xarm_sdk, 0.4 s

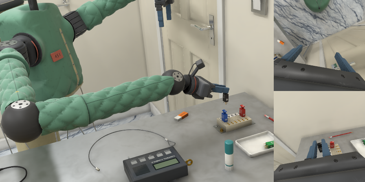R 914 -134 125, 74 57 -36, 62 -78 4, 16. L 612 192 301, 0 0 -100, 0 100 0, 110. Camera 1084 -1273 673, -37 83 -42, 93 36 -12
right.set_servo_cartesian([913.9, -134.0, 125.1, 173.7, -69.0, 44.4])
right.set_gripper_position(123)
left.set_servo_cartesian([611.9, 192.3, 300.6, 180.0, 0.0, -180.0])
left.set_gripper_position(850)

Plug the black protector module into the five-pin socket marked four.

right.set_servo_cartesian([913.9, -149.7, 115.1, 185.0, -73.6, 33.2])
right.set_gripper_position(0)
left.set_servo_cartesian([612.0, 191.8, 300.2, 180.0, 0.0, -180.0])
